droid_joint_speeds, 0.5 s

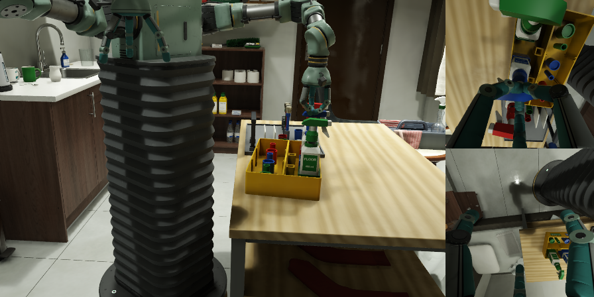R joints 111 71 -81 125 -120 140 95, 338 -346 438, 0 0 -100, 0 100 0, 142, tips 0 -82 147, 71 41 147, -71 41 147. L joints 101 37 -116 95 -106 83 -80, 528 220 234, 0 1 -100, -35 -94 -1, 12, tips 0 12 142, 7 3 138, -19 -12 145. Torso joints 491. Base. Camera 1130 -933 525, -62 72 -31, 75 66 1

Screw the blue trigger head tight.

[0.00, 0.00, 0.00, 0.00, 0.00, 0.00, 0.00, 0.00, 0.000, 0.000, 0.000, 0.000, 0.000, 0.000, 0.000, 0.000, 0.000, 0.02, -0.01, -0.04, 0.01, 0.03, -0.03, -0.59, 0.92, 0.000, 0.000, 0.000, 0.000, 0.000, 0.000, 0.000, 0.000, 0.000, 0.000, 0.000, 0.000, 0.000]
